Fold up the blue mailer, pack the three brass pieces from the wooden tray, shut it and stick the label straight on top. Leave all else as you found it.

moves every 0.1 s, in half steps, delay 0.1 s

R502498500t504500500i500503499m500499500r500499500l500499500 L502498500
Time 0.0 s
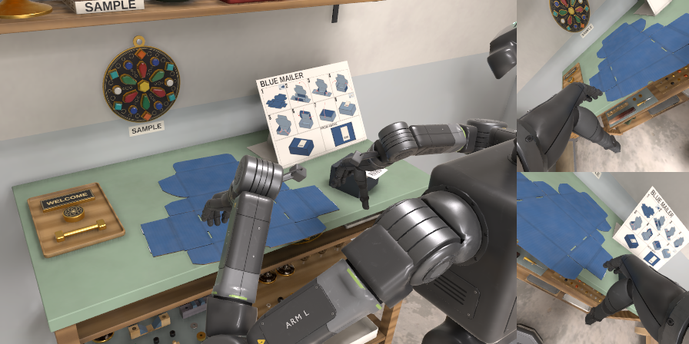C530 R568664506500600500447500585096t515488623i521606624m504606625r487607622l472604602e652627521 L497652445500600500553500415096t515512623i521394624m504394625r487393622l472396602e500652364

Rt522514500i502510496m500485501r500490501l500488506
Rt522523501i502508496m500481501r499481503l498484507
Rt516539500i503508496m499485502r497480502l496483506
Rt507543496i502508496m499481498r497481500l497482504
Rt503545488i501508496m500481497r499481499l499482503
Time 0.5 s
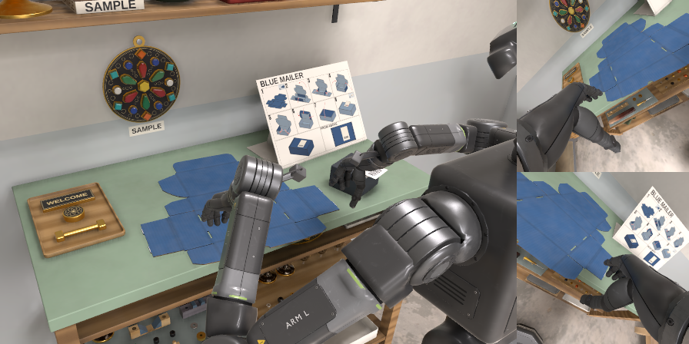C530 R568664506500600500447500585066t538519625i524613621m503587627r485586624l469586610e652627521 L496652445500600500553500415096t515512623i521394624m504394625r487393622l472396602e500652364

Rt501542480i501508496m501482496r501481497l502483501
Rt498537473i501507495m501483494r502482496l504484499
Rt496528473i501507495m501483493r503483494l505485498
Rt497516481i500507495m501484491r503484493l506485496
Ri500507495m501485490r502484492l506486495
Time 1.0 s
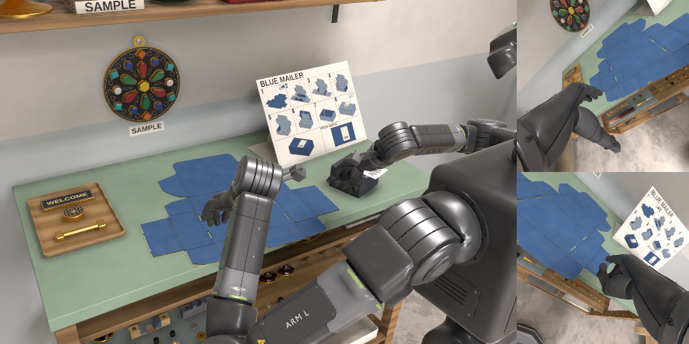C530 R568664506500600500447500585000t537579592i525622616m504557618r487556618l473559610e652627521 L496652445500600500553500415096t515512623i521394624m504394625r487393622l472396602e500652364

Rt502501496i501507495m500486489r502485490l505486494
Rt507501496i501507495m500488489r502486489l504486493
Ri501507495m499489488r502487488l506487492
Ri501507494m501490487r502489488l507488491
Rt504501497i501506494m500491486r501490487l509493492
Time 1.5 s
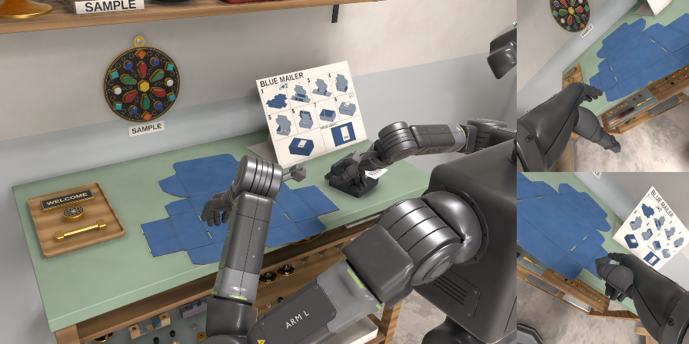C530 R568664506500600500447500585000t544584583i526632609m505534597r491531599l478532598e652627521 L496652445500600500553500415096t515512623i521394624m504394625r487393622l472396602e500652364

R504498501t504501497i500506494m501493487r501491487l507499496
Rt502499499i500506494m500497489r501495489l506500496
Rt498498502i500506494m500499492r500498491l505499495
Rt496499503i501506494m500501494r500500493
Rt496499503i501506494m500502495r500500494l505499495
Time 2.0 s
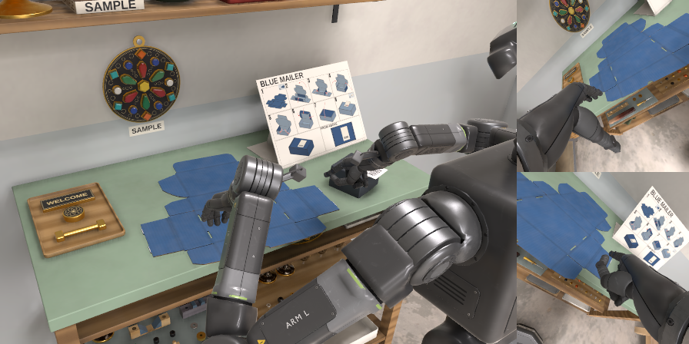C530 R568664506500600500447500585000t545584582i526637605m505528580r492524582l482530591e652627521 L497652445500600500553500415096t515512623i521394624m504394625r487393622l472396602e500652364

Rt496499502i501506493m500502495r500501494l504499495
Rt496499502i501506493m500503495r500501494l504499495 Lt514494501i501489495m500509500r500507500l500506503
Rt497499502i501505494m500503496r499501495l504499495 Lt523483500i502492496m500519501r500517503l499512506
Rm500503495r499502495l503500495 Lt520471501i503492496m499519501r498519503l496517507
Rm500503496r499502495l503500495 Lt512458498i502492496m499516500r497520501l496517506
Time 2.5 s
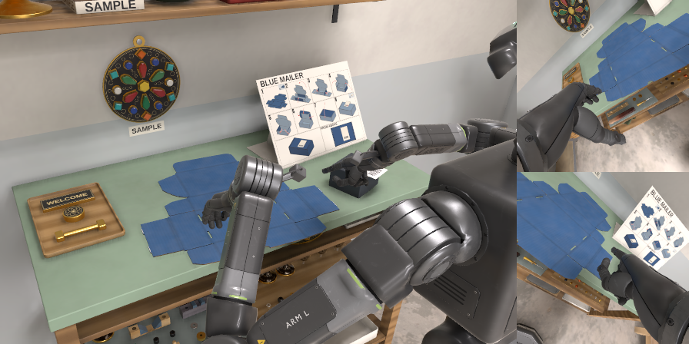C530 R568664506500600500447500585000t539583586i527645596m505533572r492526573l483528585e652627521 L496652445500600500553500415081t536495624i523389622m504411626r487408624l470407608e500652364

Rm500503496r499503495l503500495 Lt506456492m500519497r498519499l498518504
Rm500503496r499503496l502499495 Lt502456484i501492496m501518496r500519498l500518502
Ri500499500m500504496r499503496l502500495 Lt499460476i501493495m501518494r502518496l503517501
Rm500504497r500503496l501500495 Lt496466472i501493495m501517493r502518495l505516499
Ri500499501m500503497r500503496l501500495 Lt496477477i501493495m501516492r502517493l506515498
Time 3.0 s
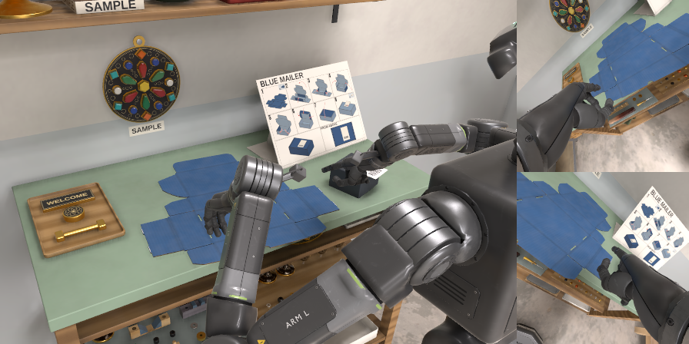C530 R568664506500600500447500585000t539583586i527644596m505539565r491531565l483527577e652627521 L496652445500600500553500415004t539429601i524380617m504439619r486439620l470436612e500652364

Rr500503496l501500495 Li501493495m501515491r502516492l506515496
Rr499504497l501501495 Li501493495m500514490r503515491l506514495
Rr499504497l501501495 Lt503500497i501493495m500513489r502514490l506514494
Rr499503497l501501496 Lt508500496i500493495m500511488r501513489l504514493
Rl501501496 Lt506499497i500493495m500510488r500512488l505512493
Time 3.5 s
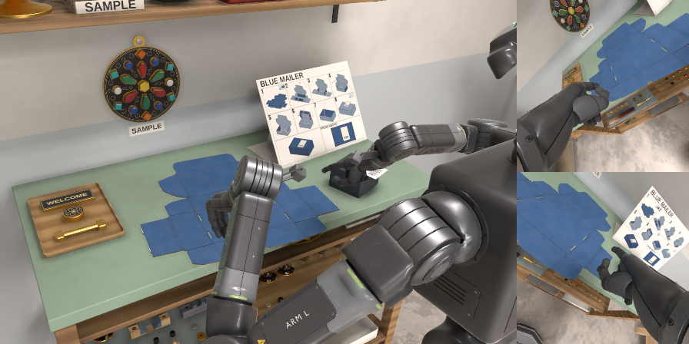C530 R568664506500600500447500585000t539583586i527644596m505540564r490537559l483528570e652627521 L496652445500600500553500415000t541417585i525373613m505462603r490464605l475457606e500652364

Rl500502496 Lt504499498i500493495m500509487r502511487l507509493
Rl500502496 Lt504499497i501494494m500508486r502509487l508505495
Rl500502496 L504496499t501501499i501494494m500505488r502506488l506500497
Rl500502496 Li501492491m500502491r501503491l505500497
Rl500502496 L504496501t497501502i501492491m500499493r500501493l504501496
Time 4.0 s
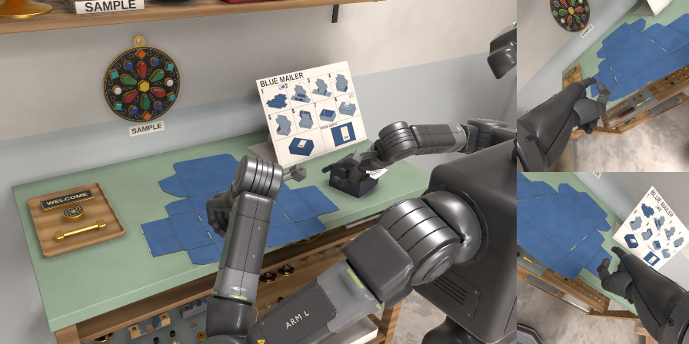C530 R568664506500600500447500585000t539583586i527644596m505540564r490537558l481531563e652627521 L497652445500600500553500415000t545416582i526362603m505472583r492477586l481468597e500652364

Rl500502496 Lt496501503m500498495r500500494l504501496
Rl500502496 Lm500498495r500499494l504501496
Rl500503496 Lt496501502m500497495r500499494l504501496
Rl500503497 Lm500497495r500499494l504501496 B500503500
Rl500503497 Lt498500501m500497495r499498495l504501495 B500510500
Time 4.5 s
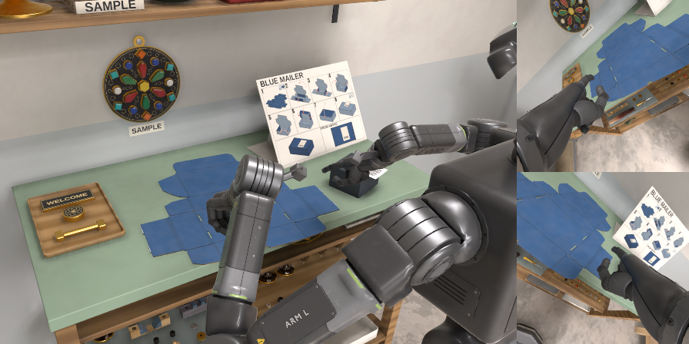C530 R568664506500600500447500585000t539583586i527644596m505540564r490537558l480535557e652627521 L497652446500600500553500415000t540417585i527357597m505468574r492475576l483470592e499652364

Rl499503497 Lm500497495r499498495 B500521499
Lm500497496r499498495l503500495 B500533499
Lm500496496r500498495l503501495 B499543499
Lm500496496r500497495l503501495 B499550499
Lm500496497r500497496l503501495 B499556499
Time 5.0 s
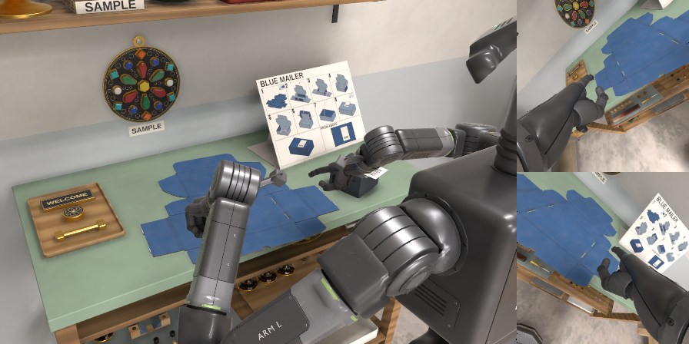C530 R554664497500600500447500585000t539583586i527644596m505540564r490537558l479537555e637627511 L482652436500600500553500415000t539417586i527357597m505462566r492471568l484472585e485652355

Lm500497498r499497496l502501495 B500559499
Lr499497496l502500495 B500561499
Lr499497496l501500495 B500561499
R502498500 Lr499496497l501500495 B499559499
Lr499496497l501500495 B499556499
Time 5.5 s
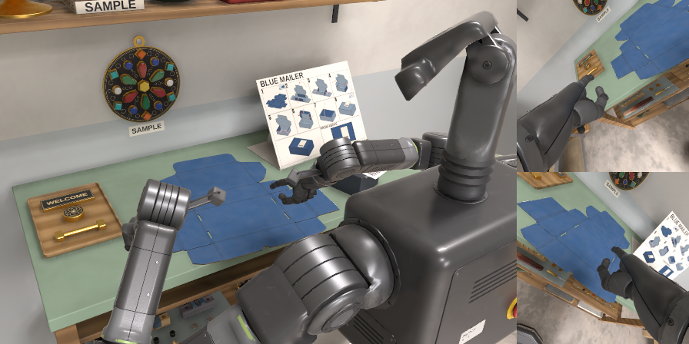C530 R530664482500600500447500585000t539583586i527644596m505540564r490537558l479537555e616627497 L458652421500600500553500415000t539417586i527357597m505460564r491466561l483473579e463652342

Ll501500495 B499550499
Ll501499495 B500542499
Ll501499495 B500533499
Ll501499495 B500523499
Ll500499495 B500512500
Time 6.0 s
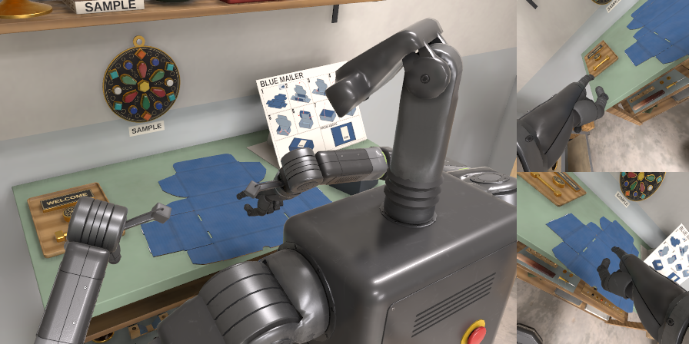C530 R510664469501600500448500585000t539583586i527644596m505540564r490537558l479537555e595627483 L438652409500600500552500415000t539417586i527357597m505460564r490463559l483472570e440652328

Ll500499496
Ll500498496
Ll500498496
Ll500498496
Ll500498496
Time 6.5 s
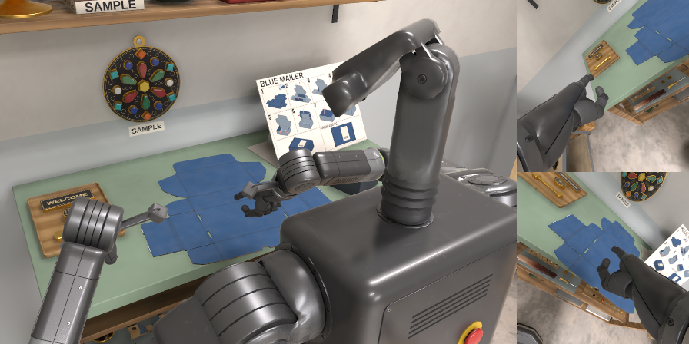C530 R511664469500600500448500585000t539583586i527644596m505540564r490537558l479537555e594627483 L438652409500600500552500415000t539417586i527357597m505460564r490463559l481470564e440652328

Ll500498496
Ll500497496
Ll500497497
Ll500497497
Ll500497497
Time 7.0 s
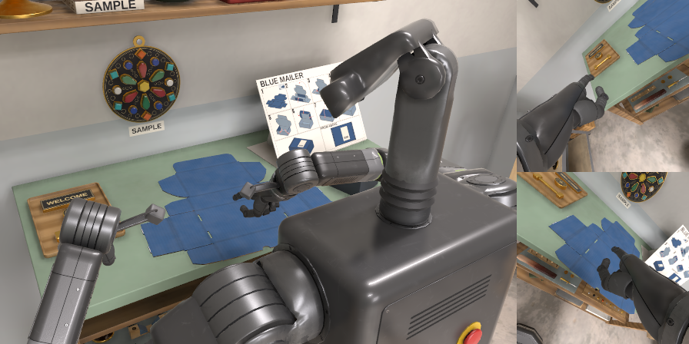C530 R510664469500600500448500585000t539583586i527644596m505540564r490537558l479537555e594627483 L438652409500600500552500415000t539417586i527357597m505460564r490463559l480465557e440652327

Ll500497497
R515494526498488496500 L514498528496508501500l500498497
R537488568495470491500 L534500572492522499500e469478573
R556482606490458487500 L549500611488534500500l500499499e461464604
R561482615488454487500 L552502620488536500500e473468618
R559480613490454487500 L552502620488536498500
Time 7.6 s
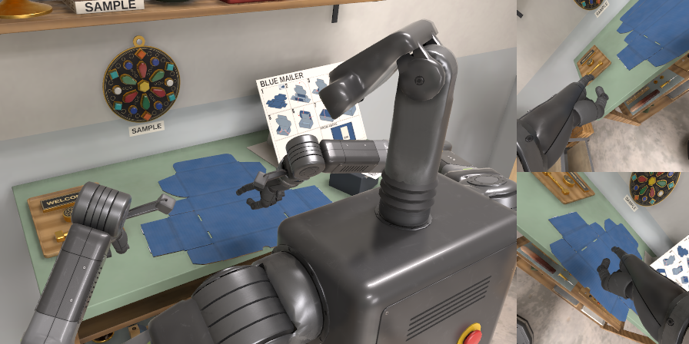C530 R517661483508600496432508572000t539583586i527644597m505540564r490537558l479537555e610620483 L444652423500600494538494408000t539417586i527357597m505460564r490463559l479462554e434646346

R557482610490452487500 L551504616488536498500
R556480608490452485500 L551502616488536498500
R556480608490452485500 L551502616488536500500
R556480608492452485500 L553502616488538498500
R556482606492452487500 L551502614490538497500
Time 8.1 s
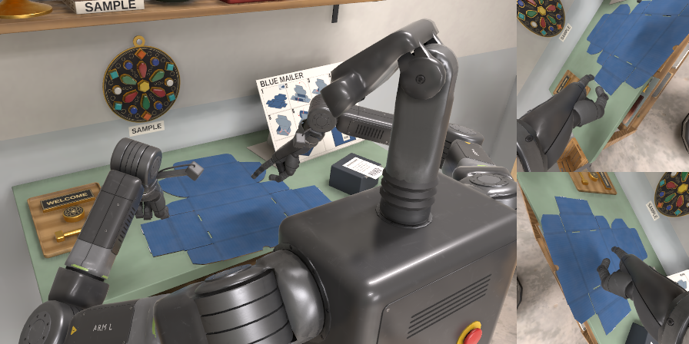C530 R530658508521598493412522542000t539583586i527644597m505540564r490537558l479537555e617616483 L455653450498598483512483402000t539417586i527357597m505460564r490463559l479462554e437644372

R547484585494460489500 L551502616490536497500
R531490554495472493500 L551502614490536499500
R515492526499486496500 L551502612488536500500
R507496507500494498500 L550504606490534497500e565426598
L537502580494526499500e549434570
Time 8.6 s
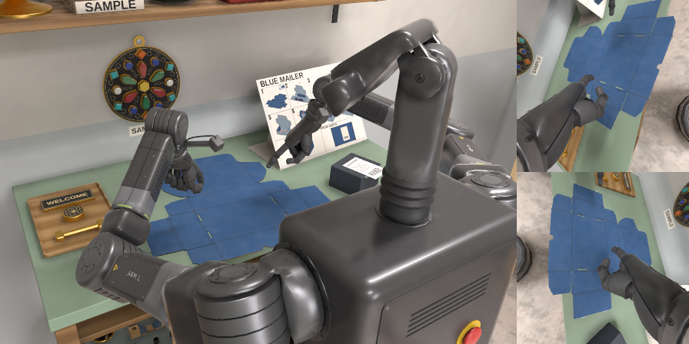C530 R540655527530595495406531514000t539583586i527644597m505540564r490537558l479537555e611613485 L468654481492595471478470407000t539417586i527357597m505460564r490463559l479462554e454630405

L517498538
hold
L498498496502500498500
hold
hold
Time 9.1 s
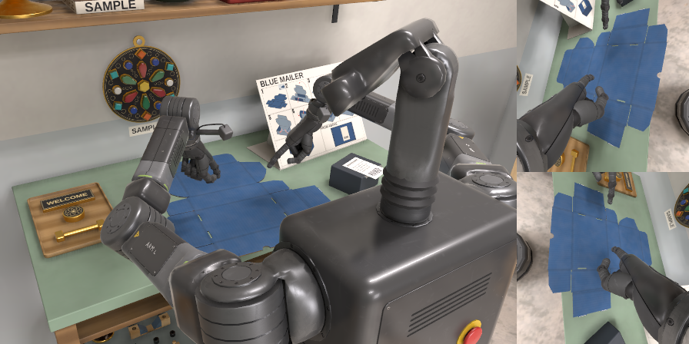C530 R541655527531595495406531514000t539583586i527644597m505540564r490537558l479537555e611613485 L471655489490595470470469410000t539417586i527357597m505460564r490463559l479462554e457625409

hold
hold
R498496496 L499498496
L497498494
hold
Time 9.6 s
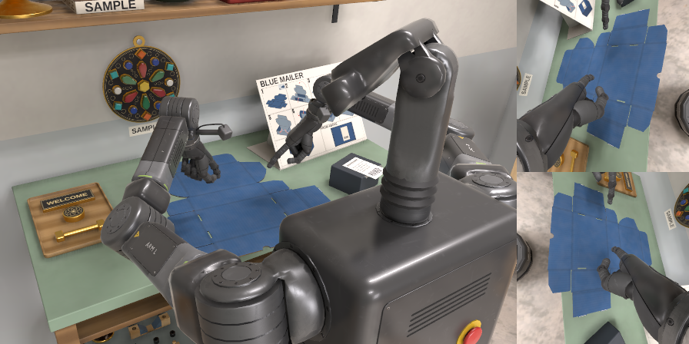C530 R541655527530595495406531514000t539583586i527644597m505540564r490537558l479537555e611613485 L471655489490595470470469410000t539417586i527357597m505460564r490463559l479462554e457625409

hold
hold
R499498496 L500500498
R499508496e494520501 L500510498e507518505
R500526498e490550503 L499526496e507540507
R498546498500500498500e488576504 L499544496e505560509
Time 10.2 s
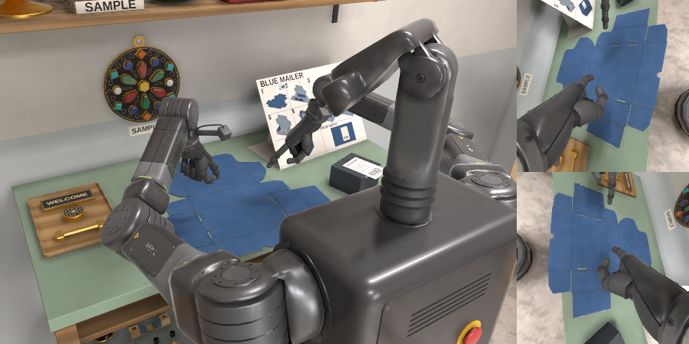C530 R540655527530595495406531514000t539583586i527644596m505540564r490537558l479537555e611614485 L471655489490595470470469410000t539417586i527357597m505460564r490463559l479462554e457626409

R498556498e488584504 L498556498498500500500e503568508
R498554496e491580505 L500556498e501568510
R500546498e495572507 L500546498e497564510
R502540498500500500500e495568509 L500540498e495562511
R502542498e495570509 L499542496e495562511
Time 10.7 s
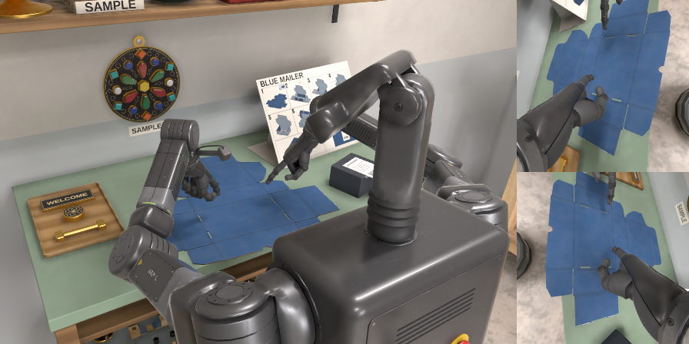C530 R540670527531595495406531514000t539583586i527644597m505540564r490537558l479537555e609636486 L471670489490595469470468410000t539417586i527357597m505460564r490463559l479462554e457646411

R499542496e493568509 L500542498e495562511
R499542496e493568509 L500542498e495562511
R499536496e493568509 L500536498e494562513
R500524498e491564511 L499524496502500500500e492558515
R499508496502500500500e489548509 L501508496e496538513
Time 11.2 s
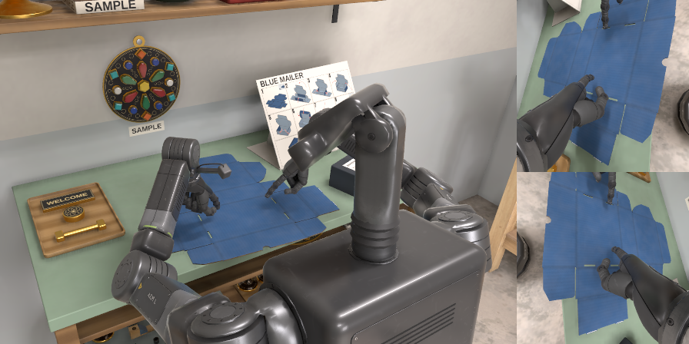C530 R540681527531595495406531514000t539583586i527644597m505540564r490537558l479537555e609654488 L471681489490595470470468410000t539417586i527357597m505460564r490463559l479462554e455662414

R499494496e490522503 L499496496e501514508
hold
R501498496500500500500
hold
hold
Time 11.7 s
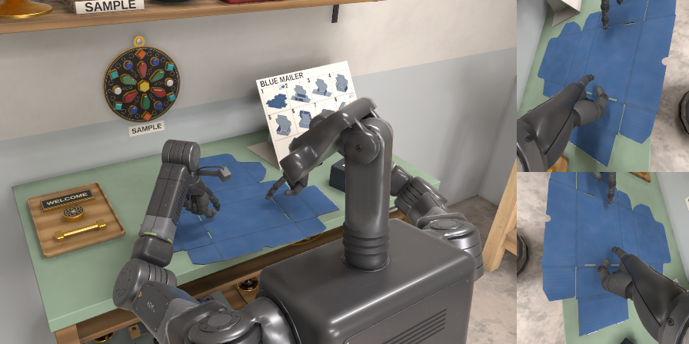C530 R541680526531595496406531514000t539583586i527644597m505540564r490537558l479537555e608656489 L471680489490595470470469410000t539417586i527357597m505460564r490463559l479462554e455663415

R496518499 L498520498e493502493
R494534499 L496536497e484504486
R500542498 L493542493e477504481
R506534497 L493534491e475502481
R512528496 L494528487e478502483
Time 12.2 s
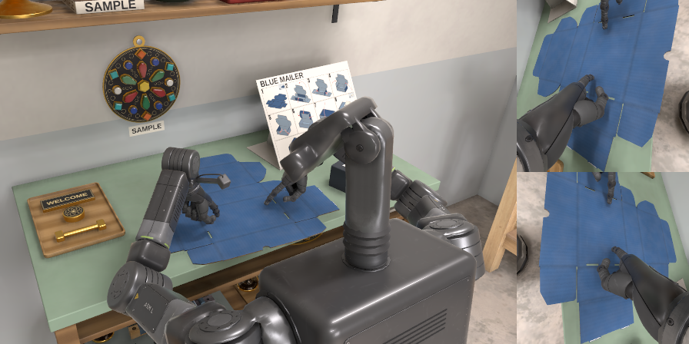C530 R540686527531595495406531514000t539583586i527644597m505540564r490537558l479537555e608659488 L470686488490595470470469410000t539417586i527357597m505460564r490463559l479462554e453664412

R511522493 L495522480e479504479
R501516474i499498503 L487518461i500502503e470508468
R486512453i499494506 L480512442i500506508e462514457
R474508437i502494508 L473508431i501509512
R471506433i507493508 L472506427i501513515
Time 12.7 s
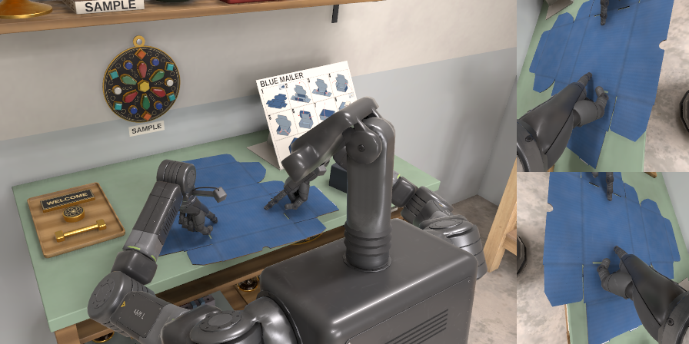C530 R540690521528596496405528515000t539583586i523647593m505540564r490537558l479537555e612662486 L468690481491596473470471409000t539417586i527351590m505460564r490463559l479462554e443667402

R471508435i511490510 L473508429i502513515
R473508435i513493507 L474508427i502511513
R473510433i513491508 L474510427i501511512
R473510433i509490508 L474508427i499508509
R473510433i503490509 L472510427490500503500i498504504
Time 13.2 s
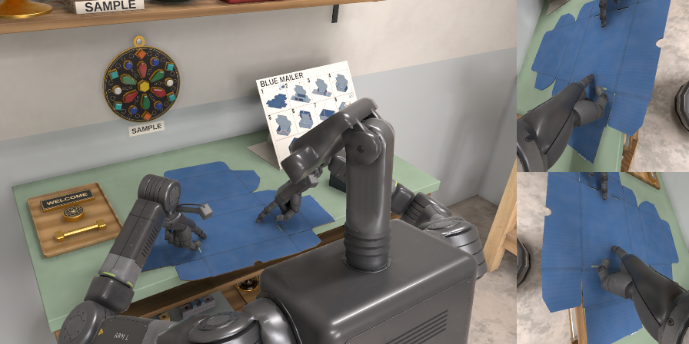C530 R533690507527596496405527516000t539583586i533643596m505540564r490537558l479537555e610665485 L462690465491596474470473409000t539417586i528355595m505460564r490463559l479462554e435671388

R473510435i496492509 L472510427i497502503
R473510433i490494507 L474508427i496503504
R476510437i487496506 L475506433i496507508
R486512455i491497503 L482504454i498507509
Ri501499502 Li501509512
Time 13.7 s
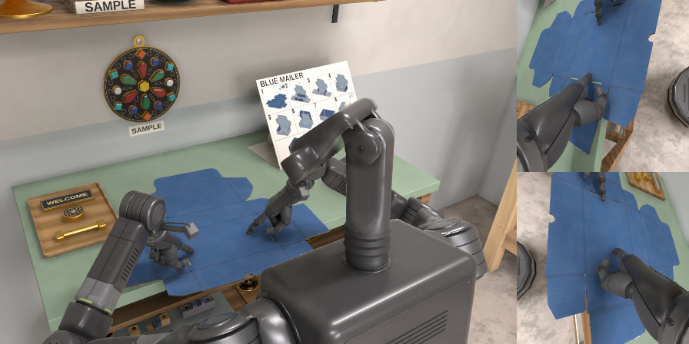C530 R527690494526596496405527515000t539583586i520642599m505540564r490537558l479537555e607668484 L457691450491596473470471409000t539417586i525351590m505460564r490463559l479462554e431672376

Ri514499501 Li504513515
Ri514500501 Li506513516
Ri515505494 L499506494i507513515
Ri515504494 Li507513514
R497502492i515504493 L501504494i507509510
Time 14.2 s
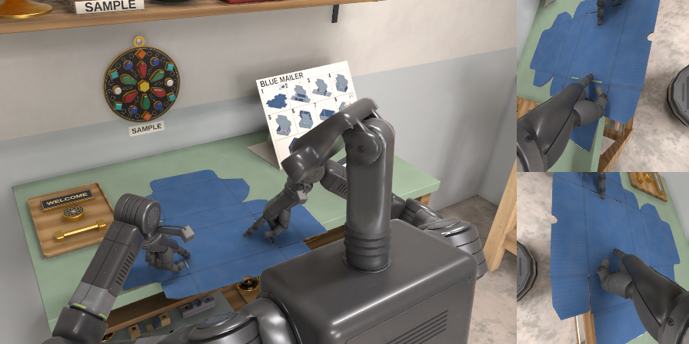C530 R526690492527596496405528515000t539583586i525647592m505540564r490537558l479537555e606668484 L456690448491596473471472409000t539417586i528354594m505460564r490463559l479462554e430672374

R489486495i514503493 L504490501i505505506
R486470500i507502495 L508474513i502501502e494468533
R491456511i496499501 L509462525i498496495e493456543
R505460524i490497506 L509462539i493494493e500460550
R519482538i490497506 L513480553i495499499
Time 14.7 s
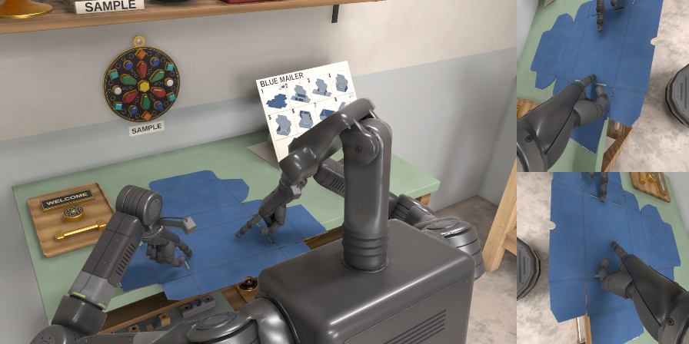C530 R524685493531595495406531514000t539583586i535648590m505540564r490537558l479537555e601665486 L457685451491595471470469410000t539417586i530355595m505460564r490463559l479462554e429665381

R525508541 L513504557
R520530530i497500500 L509528539i500503503
R513540510 L502540512i500502502
R514538498 L497542490
R513528490i500502497 L493532477
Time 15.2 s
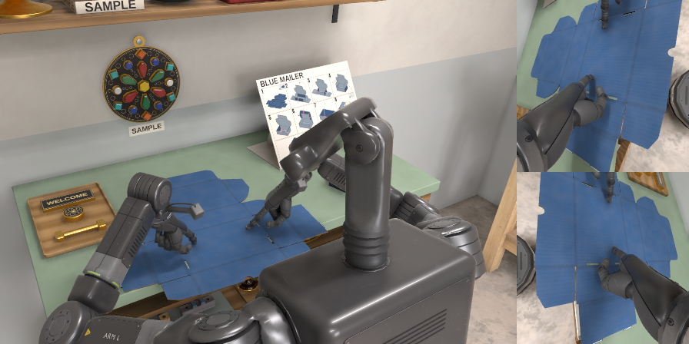C530 R528689500530595495406531514000t539583586i527645595m505540564r490537558l479537555e607666485 L458689460490595470470469410000t539417586i527355595m505460564r490463559l479462554e432667386

R504522481i501504494 L493526465i500503504
R492516473i503504493 L490518455i502509511
R486512468i507503494 L491512449i503513516
R484508468i509501498 L491510449i506513516
R489506477i511498502 L495510462i507513516
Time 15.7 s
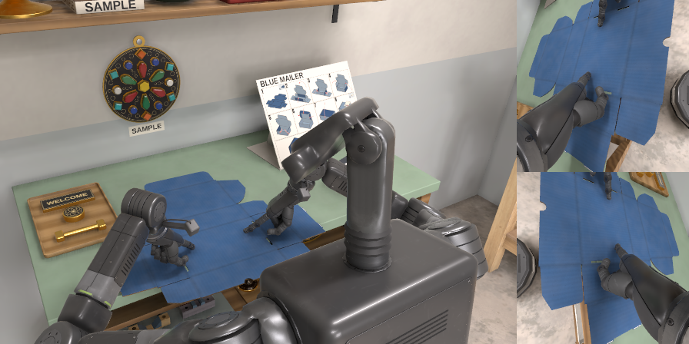C530 R528692495528596496405528515000t539583586i526652585m505540564r490537558l479537555e607668484 L457691453491596474470472409000t539417586i526350588m505460564r490463559l479462554e429669376

Ri509494508 Li508513516
Ri504488516
R501504494i499489516 Li503513516
R501504494i494489516 Li500512514
R497486494i490488515 L504492498i498511513
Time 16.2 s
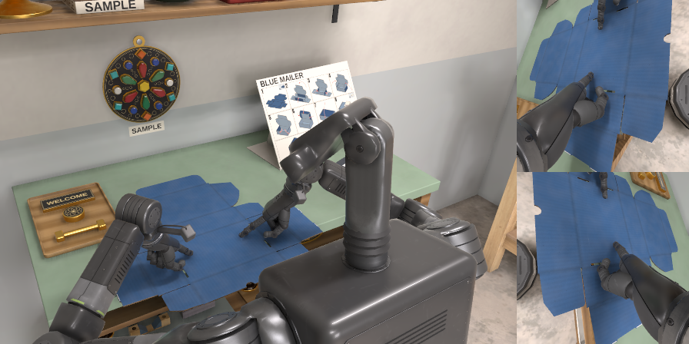C530 R526692494528596495405528515000t539583586i532651586m505540564r490537558l479537555e606668484 L456691450492596475471473408000t539417586i530352591m505460564r490463559l479462554e429669374

R488460498i488488515 L507464505i496511513
R486430502i489487514 L505432509i494512514e496456547
R492408499i496491509e470436530 L505408505i494509508e485432540
R500422498i505501499e489436526 L502422500i499498498e485440524
R503460496i508506494 L501460496i503493493
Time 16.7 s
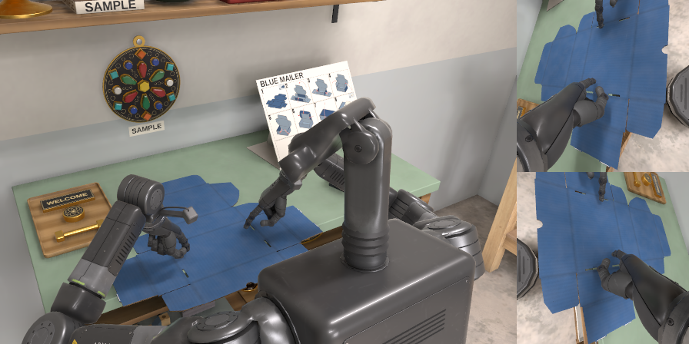C530 R524677494530595495406531514000t539583586i519635605m505540564r490537558l479537555e601658489 L457678452490595471470469410000t539417586i523366607m505460564r490463559l479462554e427659382

R502492498i506507492 Li503492492
Ri503504495 Li502496495
Ri501502498 Li501497497
Li501496496
Lt502506507i500503503m500502506r500502506l501502505
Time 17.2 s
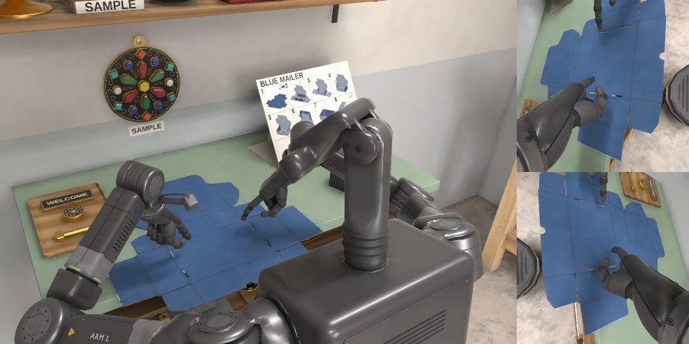C530 R524675494531595495406531514000t539583586i526643597m505540564r490537558l479537555e600657489 L457675452490595470470468410000t539417586i527357598m505460564r490463559l479462554e427658382

R503508526501496508500 L515502508506494499500t492545535i495547528m500489544r499492542l501500532
R504522566501492520500 L531506520514486498500t482572537i494554528m499451560r497455561l497479551
R506532596502492530500 L544510529518480498500t477564525i496537515r496452548l492453546
R507534604502490532500 L549510532520478497500t485541506i499516502m499462516r499463518l493452522
R507534602502490532500 L549510532520478497500t491517500i500505500r500483502l498466501
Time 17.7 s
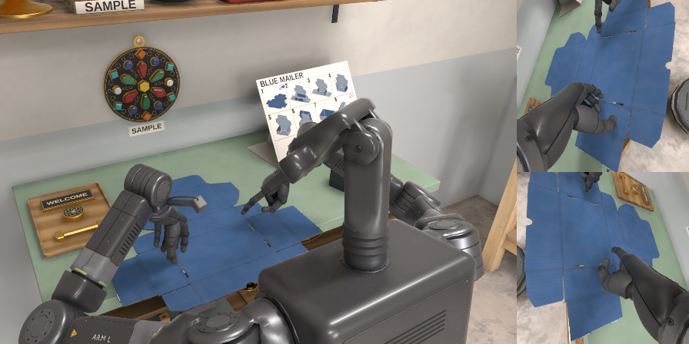C530 R524680507517598497402518510000t539583586i526643597m505540564r490537558l479537555e607661487 L463677456494597478479477405058t521485625i521407625m504417625r487423620l473432611e429661384

R507534602502490532500 L546510530522478497500r501490501l500485497
R505534602504490532500 L546512530522478495500
R505534602504490532500 L546512530520480495500
R504534596504490530500 L540516527518482498500r500499500
R505530586504492528500 L531520522514484498500
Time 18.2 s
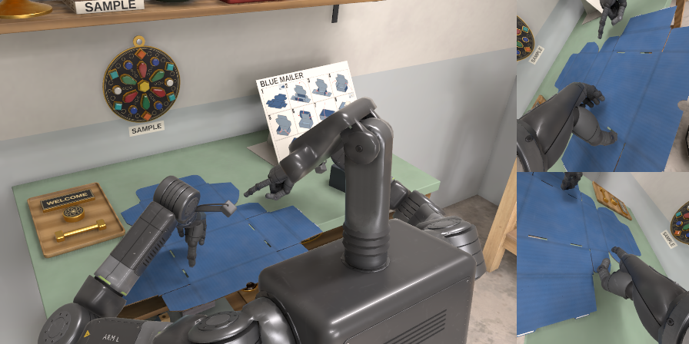C530 R525689533491600498400491501000t539583586i526643597m505540564r490537558l479537555e605665486 L475680465499600494497494400070t515496624i521411625m504411625r488411622l472409608e434668388

R503520558503494520500 L520532512510490499500
L510540503
L501540496
R499496496 L499530496502500502500
R500498498 L499518494513500508500
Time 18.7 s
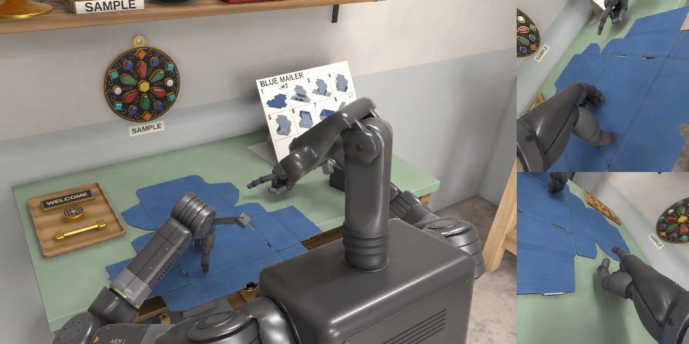C530 R525693543479598499402479497000t539583586i526643597m505540564r490537558l479537555e602665486 L479688468500600500503500400070t515496624i521411625m504411625r488410622l472409608e436673386

L503512492524500515500
L503512490531500518500
L503514490533500520500m500498501
R486498500 L503512490524500517500
R466500500 L501514494513500510500m500497501
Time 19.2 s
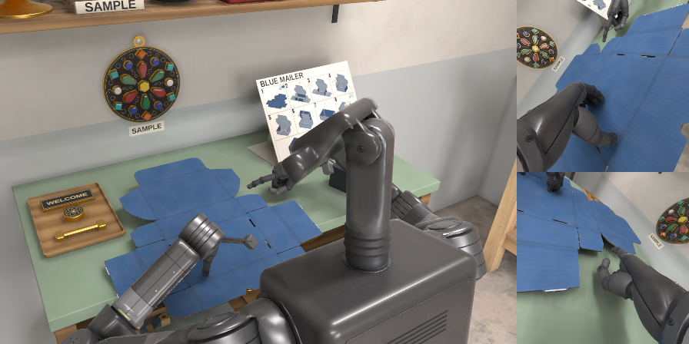C530 R525693543480598499402479497000t539583586i526643597m505540564r490537558l479537555e600665486 L479688467486596523501523403070t515497624i521411625m504412625r488410622l472409608e436678379

R438504502 L498512498504500503500t500499501
R416506505
R408506506 Lm500497501
R412506503 Lt501498500
R440502502
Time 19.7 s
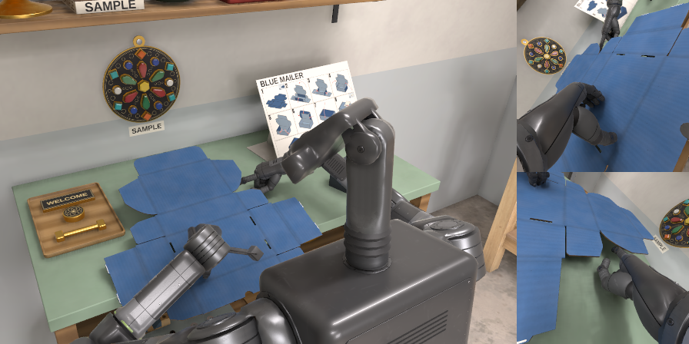C530 R507695544480598498402480497000t539583586i526643597m505540564r490537558l479537555e583661488 L479688467484595526501527404070t515496625i521411625m504412625r488410622l472409608e436678378

R470498500i501501499 Lm500496501
hold
Ri501501499 Lt500498500
Lm500496502
Ri500499500 L498514500496500499500
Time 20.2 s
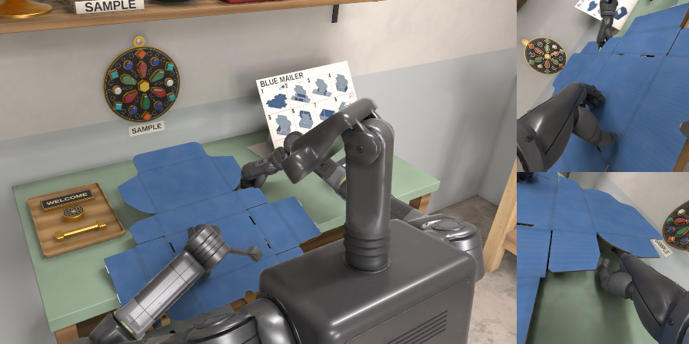C530 R501695545480598499402480497000t539583586i527644596m505540564r490537558l479537555e579660487 L479688467484595527501527404070t515496624i521411625m504411625r488410622l472409608e436678378

Ri499498501 L494518503485500492500
Ri499498501 L493520507474500485500m501496501
Ri499499501 L493522507468500484500
Ri499500501 L493522507466500484500
Ri499498503 L495522507462500485500m501495502
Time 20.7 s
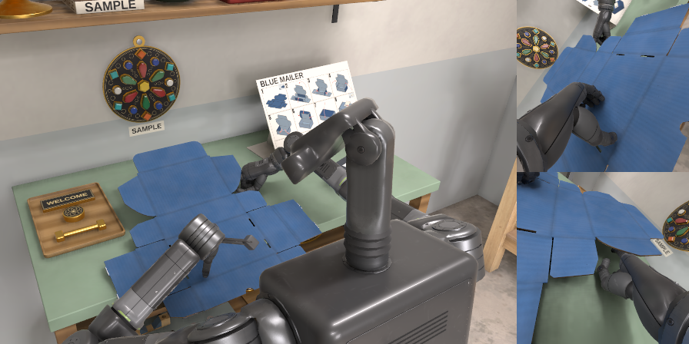C530 R502695545480598499402480497000t539583586i526642598m505540564r490537558l479537555e579660487 L479688468492599513502513401070t515496624i521411625m504411625r488410622l472409608e436675383

Ri500498504 L495522505464500487500
Ri501499502 L498522500475500491500
Ri502504496 L499522496485500496500
Ri503507492 Lt499501500i499498501m500493502
Ri503505493 L499524494490500499500m500492502
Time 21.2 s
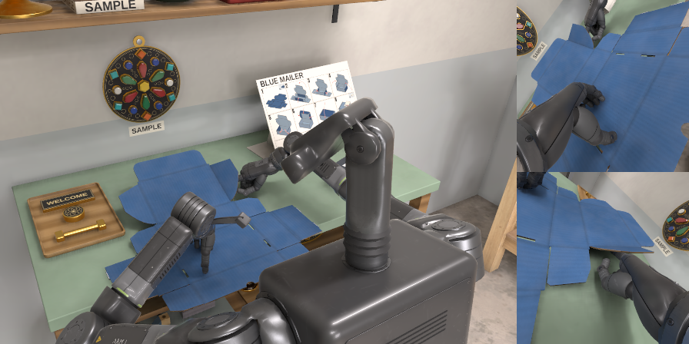C530 R501695545480598499402480497000t539583586i526642599m505540564r490537558l479537555e579660487 L478688469500600497503497400067t515494624i521412625m504412625r488410622l472409608e437673388

Ri503505493 Lt500501500
Ri502505493 L499526496
Ri501505493 Li499498500m500492502
Ri499505493 Lm501491502
Ri498505493 Li500497500
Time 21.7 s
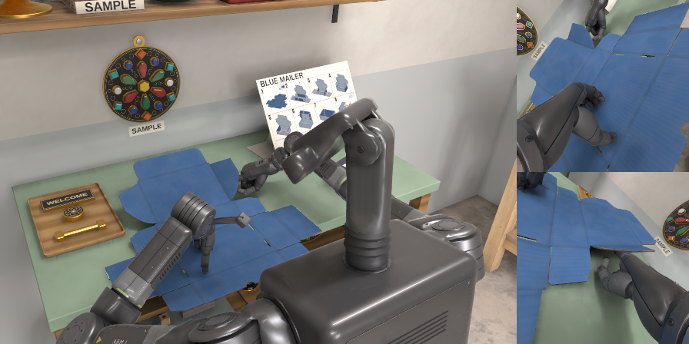C530 R502695545480598499402480497000t539583586i528647593m505540564r490537558l479537555e579660487 L478688469500600498503498400068t515495624i521412626m504412625r488410622l472409608e437673388

Ri498504492 Lm501490502
Ri499504493
R507476491502496498500i501504493 Li500496499
R515448478501492496500i503504493 Lm501489502
R524430467501486494500i506503494
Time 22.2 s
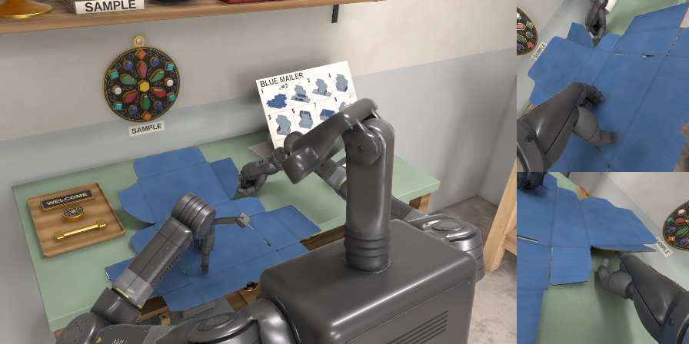C530 R502692544481598499402481496000t539583586i525650588m505540564r490537558l479537555e582659488 L478688469500600498503498400069t515495624i521411625m504412625r488410622l472409608e437673388

R527428460499482494500i507501497 L501524494m501488502
R530432454501472492500i507500499e522472513 Li500501500
R532438451503462490500i505500499e514466512 Li500502500m500487502
R531446446504456485500i502501498
R527452442504454481500i499502496 Li500502501
